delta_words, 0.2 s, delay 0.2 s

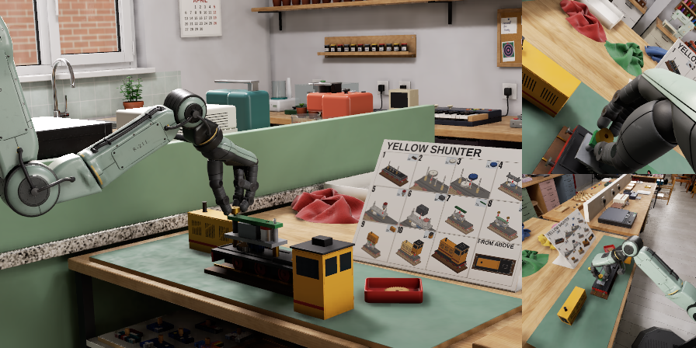R -73 370 1812, 5 100 4, 71 -6 70, 18, tips 19 37 148, 31 74 150, 9 74 150, -14 52 67. Camera 532, -1 17 99, 100 4 0

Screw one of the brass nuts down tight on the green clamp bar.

R right 5 away 9 cw 1 open 6t500495500i500505500m500505500r500500500
